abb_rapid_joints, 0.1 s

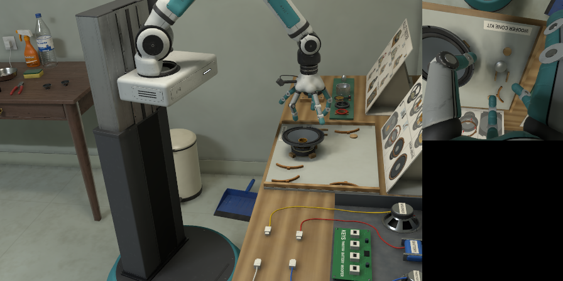R joints -30 37 109 0 34 -29, 496 253 107, 0 0 -100, 52 86 0, 90, tips 0 -59 147, 113 -37 129, 29 40 147, -30 41 147, -113 -37 129. Torso joints 748. Base. Camera 1082 -1312 863, -48 75 -45, 86 50 -9
MoveAbsJ [-30.0,37.1,108.9,0.1,33.9,-29.0], vmax, fine, tool0;
g_MoveTo 89.8;
Set_thumb [0.0,-58.8,147.1];
Set_index [112.6,-37.0,128.8];
Set_middle [29.3,40.2,147.0];
Set_ring [-29.5,40.5,147.1];
Set_little [-113.1,-36.7,128.9];
Set_torso [747.9];
Set_base [0.0,0.0,0.0];

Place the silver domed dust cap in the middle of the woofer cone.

MoveAbsJ [-32.1,40.8,106.8,0.1,32.4,-38.9], vmax, fine, tool0;
g_MoveTo 71.1;
Set_thumb [0.0,-50.8,146.1];
Set_index [112.7,-37.0,128.7];
Set_middle [22.3,31.2,146.0];
Set_ring [-22.5,31.5,146.1];
Set_little [-113.1,-36.6,129.1];
Set_base [-0.1,-0.1,0.0];
